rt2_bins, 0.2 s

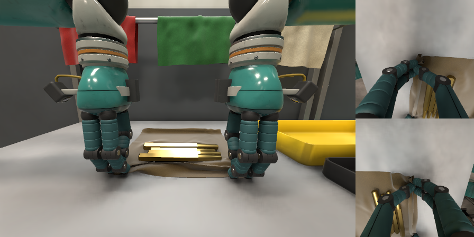R 372 -98 18, 0 1 -100, -100 0 0, 0, tips 0 -8 146, 12 4 148, -12 5 148. L 379 98 18, 0 -1 -100, 100 -1 0, 0, tips 0 5 146, 12 -1 147, -12 -2 147. Base. Head 0 13. Camera 193 0 135, 98 0 -22, 0 -100 0

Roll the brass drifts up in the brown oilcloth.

0 128 128 128 128 128 128 254 128 133 126 128 126 127 128 125 127 128 128 128 128 128 128 255 128 127 126 128 129 127 128 129 127 128 128 128 128 128
